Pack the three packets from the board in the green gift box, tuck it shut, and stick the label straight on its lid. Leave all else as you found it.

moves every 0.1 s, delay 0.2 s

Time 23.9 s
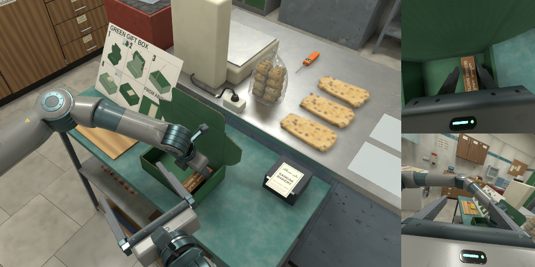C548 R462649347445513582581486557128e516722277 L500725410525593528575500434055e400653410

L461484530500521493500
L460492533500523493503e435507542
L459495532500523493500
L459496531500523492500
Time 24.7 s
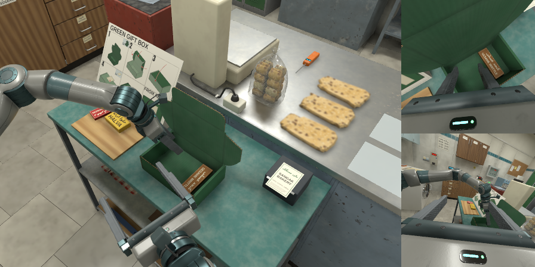C548 R462649347445513582581486557128e516722277 L478711427548587512539491408061e362652433

L458499531500523492500
L458500531500523492500
L458501531501523492500
L458501530501523492505
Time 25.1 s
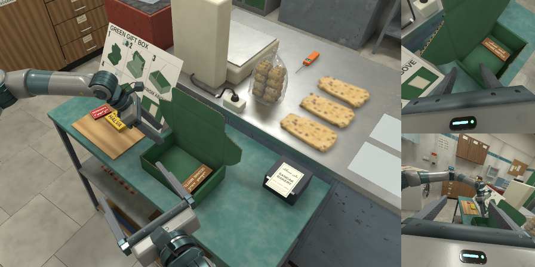C548 R462649347445513582581486557128e516722277 L464710438557582498512489401069e341662440

L458502530501524492500
L457502530500524492503
L457504530500524492500e484520500
L457504530500523492500
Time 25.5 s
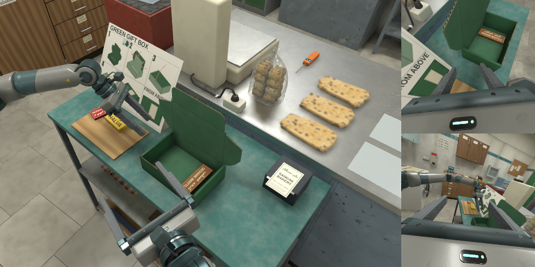C548 R462649347445513582581486557128e516722277 L450711449562577482484490402074e326672442

L457505529501523492500
L456505530501523492505
L456505529501523493500
L457505529501523493504
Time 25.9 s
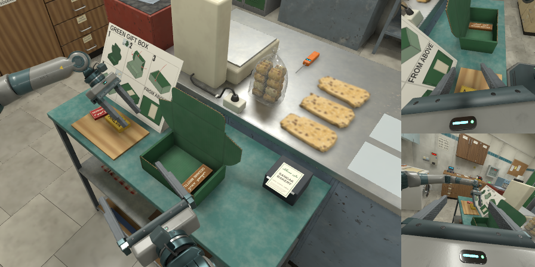C548 R462649347445513582581486557128e516722277 L436713460561571465457492410077e321678442

L462504525501520494500
L469504519501516495500
L481503511501510497500
L491501504
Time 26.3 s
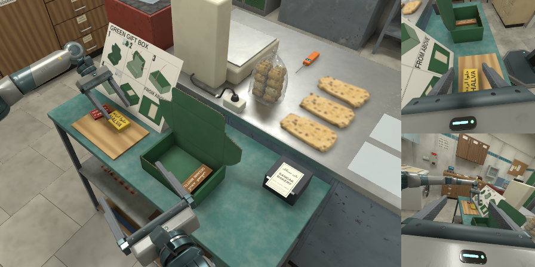C548 R462649347445513582581486557128e516722277 L421714470556565450435498424086e326681442

hold
hold
hold
hold
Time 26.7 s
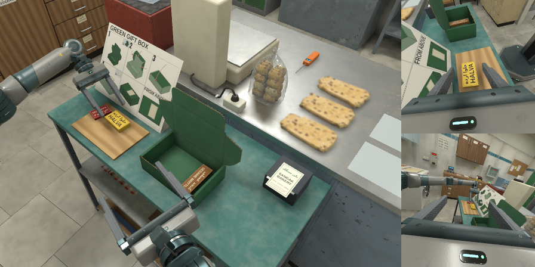C548 R462649347445513582581486557128e516722277 L416715474554564445428500430086e330681442

hold
L500499498
L501499498
hold
hold
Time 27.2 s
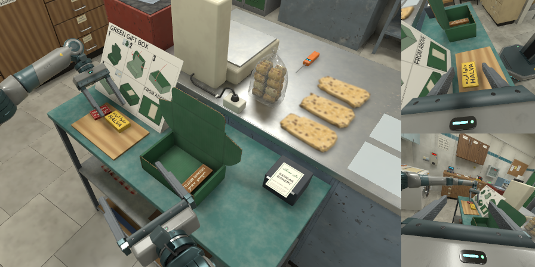C548 R462649347445513582581486557128e516722277 L417715474554564445428500430086e330681442

hold
L501507496
L503515494
L505525493
L506529493500500500495
